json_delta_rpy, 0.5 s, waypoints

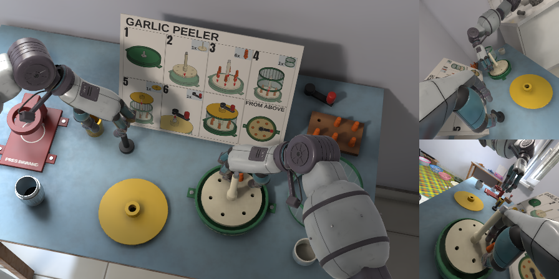R 560 -254 52, 2 9 -100, 21 97 9, 30, tips 21 31 154, 30 81 154, 6 81 154. L 594 66 154, 0 -1 -100, -7 100 -1, 32, tips 22 -32 153, 30 -84 154, 6 -85 154. Camera 33 -260 1387, 42 7 -91, 16 -99 0

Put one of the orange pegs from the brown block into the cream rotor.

{"right": {"position": {"x": -0.2, "y": 0.0, "z": 6.8}, "rotation": {"roll": 0.1, "pitch": 0.0, "yaw": 0.0}, "grip": 0.21, "thumb": {"thumb_x": 0.0, "thumb_y": 4.9, "thumb_z": 0.0}, "index": {"index_x": 0.5, "index_y": 0.5, "index_z": -0.5}, "middle": {"middle_x": 0.1, "middle_y": 0.2, "middle_z": 0.0}}, "left": {"position": {"x": 0.1, "y": 0.1, "z": 0.1}, "thumb": {"thumb_x": -0.5, "thumb_y": 0.6, "thumb_z": 0.0}, "index": {"index_x": 0.1, "index_y": -0.3, "index_z": -0.4}}}
